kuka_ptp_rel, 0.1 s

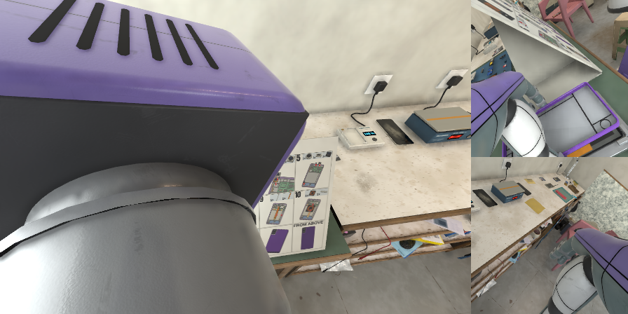R joints 123 25 -68 125 -97 111 -84, 355 -11 1265, 0 0 -100, 100 0 0, 96, tips 15 -12 123, 21 106 124, 4 106 125, -13 107 122. L joints -2 87 -131 113 80 90 -33, -136 357 916, -1 -7 -100, -98 21 0, 48, tips 16 -4 125, 15 -90 126, 6 -45 63, -10 -43 56. Torso joints 507. Base. Head 70 50. Camera 66 73 1397, 22 61 -76, 94 -34 0

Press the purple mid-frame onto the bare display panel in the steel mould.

L: PTP_REL {A1 0.02, A2 0.07, A3 0.02, A4 -0.08, A5 -0.04, A6 -0.20, A7 0.20}
L: GRIP(33.8)
